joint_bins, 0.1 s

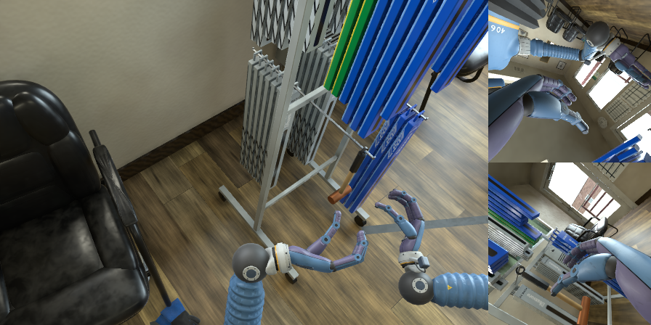R joints 78 35 -104 120 -37 -85 -160, 705 25 831, 70 70 17, 71 -71 0, 52, tips 15 8 144, 23 75 142, 6 75 142, -11 76 137. L joints 13 13 13 135 106 -72 -139, 549 180 960, 76 -60 26, 62 78 -1, 52, tips 15 -8 144, 23 -75 142, 6 -75 142, -10 -76 138. Torso joints 236. Camera 176 417 1754, 54 2 -84, 12 -99 6

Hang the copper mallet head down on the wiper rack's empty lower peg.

done
